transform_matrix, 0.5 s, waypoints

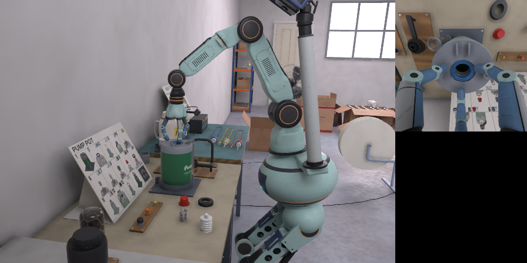R 426 40 221, 0 0 -100, 65 76 0, 62, tips 0 -39 147, 34 19 147, -34 19 147. Base. Camera 318 1403 582, 1 -97 -24, -100 -2 2
matrix: -0.761 0.649 0.000 0.426 0.649 0.761 0.004 0.040 0.002 0.003 -1.000 0.221; gripper: 0.062; thumb: 0.000 -0.039 0.147; index: 0.034 0.019 0.147; middle: -0.034 0.019 0.147
base: 0.000 0.000 0.000

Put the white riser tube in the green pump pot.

matrix: -0.701 0.685 0.198 0.443 0.699 0.715 -0.005 -0.004 -0.145 0.135 -0.980 0.245; gripper: 0.029; thumb: 0.000 -0.022 0.147; index: 0.020 0.012 0.147; middle: -0.020 0.012 0.147
